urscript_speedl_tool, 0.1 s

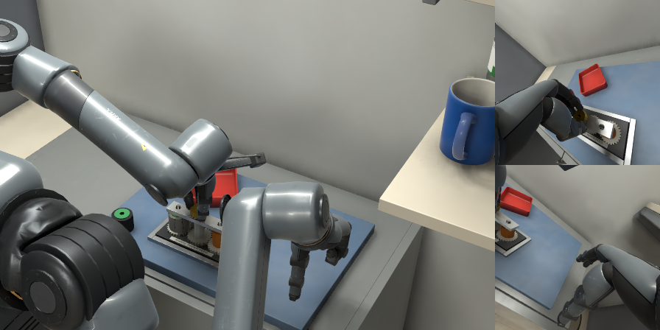R 109 765 788, 0 100 0, 52 0 86, 96, tips 17 -13 122, 29 106 123, 6 107 125, -13 40 67. L -76 781 952, 1 100 0, 32 0 -95, 20, tips 17 -28 123, 25 -66 125, 6 -64 124, -14 -43 56. Camera 885, 1 59 81, 100 -1 0

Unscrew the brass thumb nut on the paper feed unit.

speedl(in_tool([0.000, 0.000, 0.000, 0.00, 0.00, 0.00]), a=5) # right
rq_move(0) # right
set_thumb([0.000, 0.000, 0.000]) # right
set_index([0.000, 0.000, 0.000]) # right
set_middle([0.000, 0.000, 0.000]) # right
set_ring([0.000, 0.000, 0.000]) # right
speedl(in_tool([0.000, 0.000, 0.000, 0.00, 0.00, 0.00]), a=5) # left
rq_move(241) # left
set_thumb([-0.006, 0.041, 0.010]) # left
set_index([0.010, -0.022, 0.010]) # left
set_middle([0.000, -0.012, 0.001]) # left
set_ring([0.000, 0.000, 0.000]) # left
